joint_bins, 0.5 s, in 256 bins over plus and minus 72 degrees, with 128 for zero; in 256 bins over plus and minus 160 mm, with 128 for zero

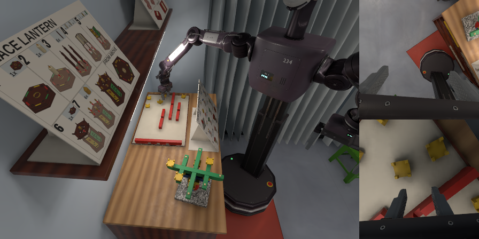R joints 64 89 -121 61 -36 21 -18, 202 -728 872, 0 -4 -100, -100 -4 0, 44. L joints 157 37 -149 94 -82 48 123, 458 305 1337, 0 1 -100, 0 -100 -1, 110. Torso joints 874. Base. Camera 981 235 1806, -50 -52 -69, -70 71 -3

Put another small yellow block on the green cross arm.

127 131 131 141 138 92 128 102 128 128 128 128 128 128 128 255 128 128 128 128
